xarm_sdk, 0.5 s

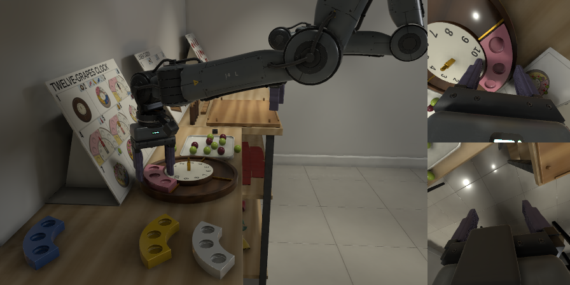R 300 -250 123, 0 0 -100, 0 -100 0, 94. L 507 227 42, 0 0 -100, 71 71 0, 66. Base. Camera 107 951 403, 31 -89 -33, -95 -33 0
right.set_servo_cartesian([299.7, -250.2, 122.9, 180.0, 0.0, 0.0])
right.set_gripper_position(850)
left.set_servo_cartesian([507.3, 226.6, 42.5, 180.0, -0.1, 135.1])
left.set_gripper_position(593)
base.move(0.0, 0.0, 0.0)

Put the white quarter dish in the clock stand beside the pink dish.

right.set_servo_cartesian([299.8, -249.9, 122.9, 180.0, 0.0, 0.0])
left.set_servo_cartesian([447.9, 284.9, 67.1, 179.9, 0.1, 131.8])
